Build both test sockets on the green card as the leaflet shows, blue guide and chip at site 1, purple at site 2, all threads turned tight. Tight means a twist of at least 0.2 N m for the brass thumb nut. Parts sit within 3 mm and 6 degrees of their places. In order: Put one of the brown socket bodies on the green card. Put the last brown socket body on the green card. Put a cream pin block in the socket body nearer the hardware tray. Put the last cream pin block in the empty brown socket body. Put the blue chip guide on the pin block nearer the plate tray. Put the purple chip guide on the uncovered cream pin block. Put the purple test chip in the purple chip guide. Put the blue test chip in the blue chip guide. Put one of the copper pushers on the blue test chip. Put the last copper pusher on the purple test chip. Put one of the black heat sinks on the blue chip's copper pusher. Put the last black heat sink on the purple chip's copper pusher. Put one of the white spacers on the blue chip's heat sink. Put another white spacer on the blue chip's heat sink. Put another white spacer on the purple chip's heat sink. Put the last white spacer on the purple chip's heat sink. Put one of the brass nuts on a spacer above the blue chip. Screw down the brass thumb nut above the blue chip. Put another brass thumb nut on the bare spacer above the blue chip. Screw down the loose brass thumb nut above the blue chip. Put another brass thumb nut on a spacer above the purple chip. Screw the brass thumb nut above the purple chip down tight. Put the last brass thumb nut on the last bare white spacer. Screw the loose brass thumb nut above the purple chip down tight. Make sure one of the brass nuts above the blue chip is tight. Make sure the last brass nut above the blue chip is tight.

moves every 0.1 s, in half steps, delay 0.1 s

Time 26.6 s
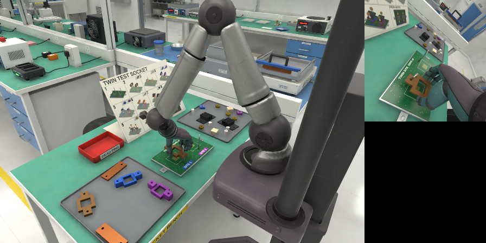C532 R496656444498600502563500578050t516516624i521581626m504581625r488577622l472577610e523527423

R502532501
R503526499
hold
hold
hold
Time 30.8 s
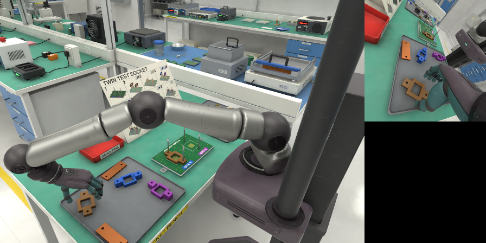C532 R422657387500600500590500543068t515505624i521588626m504588625r487589622l472591609e480577387

R502514501
R502528501
R504540501
R504542501
R504534501
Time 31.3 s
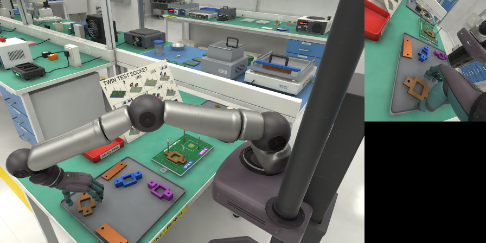C532 R422663387500600500590500544068t515505624i521588626m504588625r487589622l472591609e479581387

R502526501
R502514501
R502506501
hold
hold
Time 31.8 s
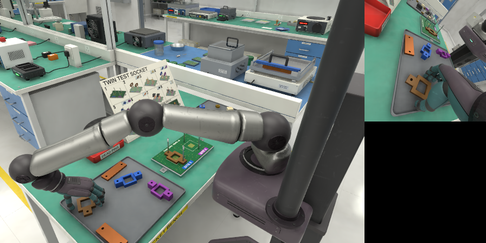C532 R422666387500600500590500543068t515505624i521588626m504588625r487589622l472591609e479583387

Rt500511500i500490500m500489500r500489500l500494501
hold
Rt500505500i500495500m500494500r500495500
Rt500513498i500494499m501498499r500497500l500494500
Rt501526495i499488498m501495499
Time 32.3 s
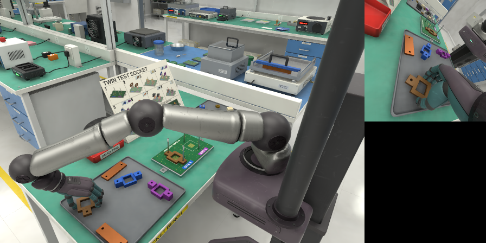C532 R422666387500600500590500543053t515513624i521582626m504580625r487580622l472585610e479583387

Rt502533491i499483497m500491498
Rt502527494i499485498r500495499
Rt501525495i500484498m500489498l500497500
Rt501521496i500487498m501490498
Rt500517497i500489499m501493499r501497499
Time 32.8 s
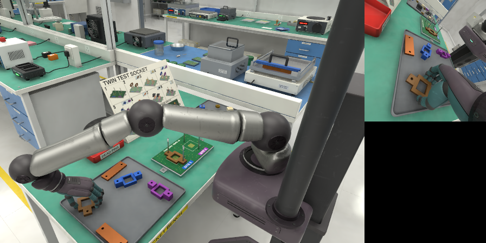C532 R422666387500600500590500544048t516517624i521581625m504581625r487578622l472578610e479583387

Rt499513498i500492499m500494499r501498500
Rt499511499i500493500m500495500
R503498499t499509499i500494500r500499500
R503482499t499509499
R504460501
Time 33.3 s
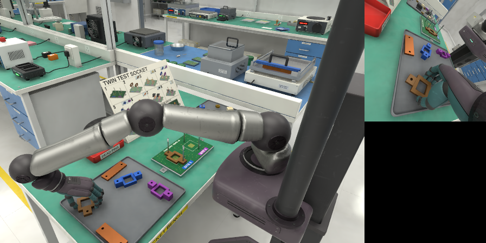C532 R422666387500600500590500543050t516516624i521580625m504580625r487578622l472577610e479583387

R511428506500498500500t500510499m500495499
R522410516500496500500
R546416538500492500500
R570434559500488500500
R588450574500486500500e555372547
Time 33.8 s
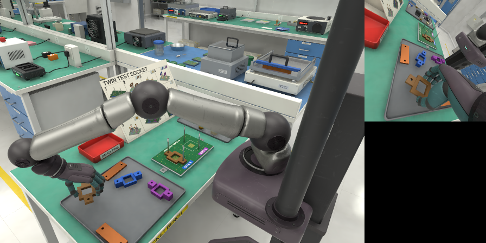C532 R426653390500600500589500546050t515515624i521580626m504580625r487578622l472577610e482571389

R598458582500486500500
R598462582500488500500
R600464582501488498500
R598466582501488498500
R600464584501486498500
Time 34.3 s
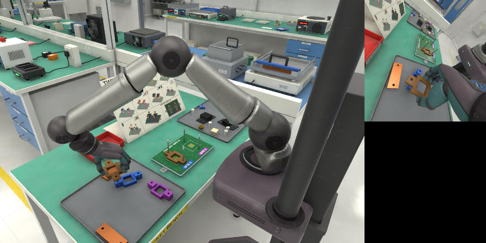C532 R445645407500600500584500554050t515515624i521580626m504580625r487578622l472577610e495546398

R598464582500486500500e573428532
R598464583500486500500
R598466582500488500500
R600468584501488498500
R600474582501488498500
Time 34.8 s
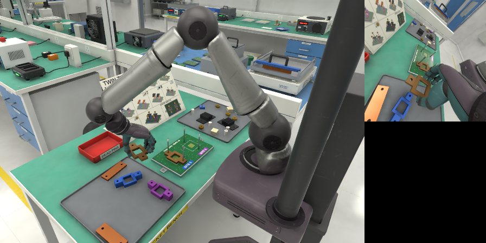C532 R467637426500600500578501563050t515515624i521580626m504580625r487578622l472577610e514528405

R600482582501486498500
R602494585502486501500
R602504585502486501500
R602510585500486500500
R600512584501486498500e551480518
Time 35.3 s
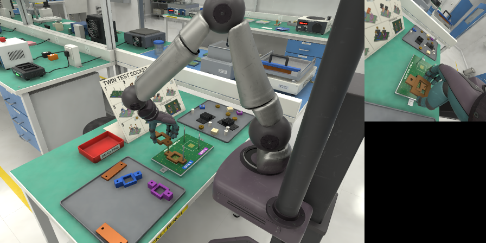C532 R485636441500600500572500570050t515515624i521580626m504580625r487578622l472577610e525521406

R600514584501488498500
R600514582500488500500
R595514578500488500500
R589512572502488501500
R572510560502490501500
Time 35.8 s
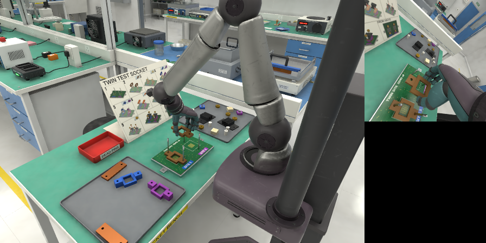C532 R504639458500600499565500576050t515515624i521580626m504580625r487578622l472577610e535517410

R556508545
R535504527500496500500
hold
hold
hold
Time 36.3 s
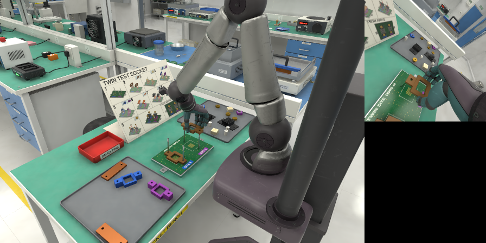C532 R513641466500600500562500579050t515515624i521580626m504580625r487578622l472577610e538517411

hold
hold
hold
R500500500
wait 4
R503502499502500501500
R504506499
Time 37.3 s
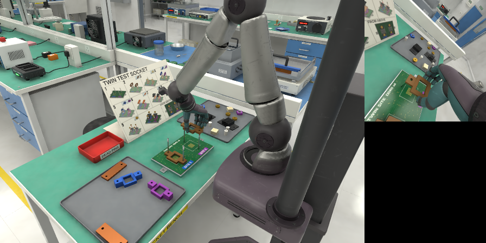C532 R513641466500600500562500579050t515515624i521580626m504580625r487578622l472577610e538517411

R504508499504500501500
R504510501
R502510501
R502512501
R503512499
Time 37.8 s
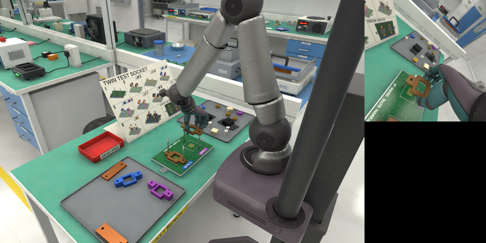C532 R513643466500600502562499579050t515515624i521580626m504580625r487578622l472577610e536518412

R503512499
R503512499
R502512501
R502512501
R502510501
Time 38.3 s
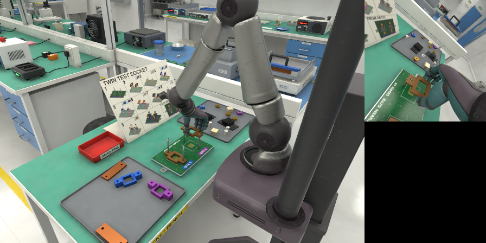C532 R513646466500600502562499579050t515515624i521580626m504580625r487578622l472577610e534519413

R503508499
R504504499
hold
R502500501
R500502500
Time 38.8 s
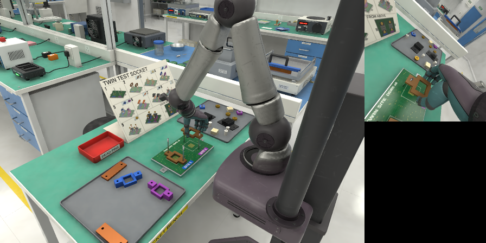C532 R513647466500600502562499579050t515515624i521580626m504580625r487578621l472577610e533519413

hold
hold
R503500499
hold
Rt501511499m499495499r501500500
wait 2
R503508499
R503520499499500502500
